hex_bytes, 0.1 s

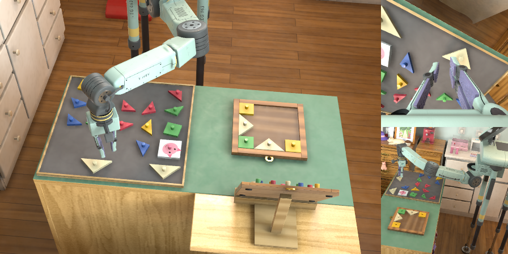R -219 1205 981, 0 100 1, -94 1 -35, 24. Base. Camera 2022, 2 75 66, 100 -3 0

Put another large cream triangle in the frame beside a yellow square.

8118A3828800800800CCB800800800
